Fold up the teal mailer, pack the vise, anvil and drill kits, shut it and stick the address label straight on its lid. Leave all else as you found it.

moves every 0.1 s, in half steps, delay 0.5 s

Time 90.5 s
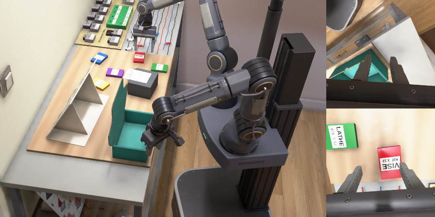C542 R491817713499599486400500508072e555716696 L509790519488598516428503430036e588705523

hold
hold
hold
hold
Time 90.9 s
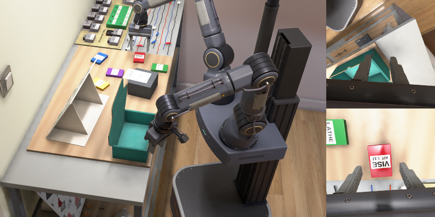C542 R487817714499599486400500506072e550715701 L511790521488598516431503428036e590704529

R502534499500500500497
R502566499
R503568498
R503540498
R502518496500500500497
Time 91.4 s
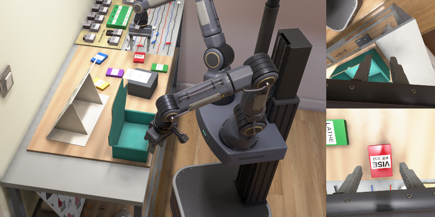C542 R488817715499599486400500506072e550715701 L511790521488598516431503428036e590704529

hold
R502498499500500500497
hold
R502498499500500500497
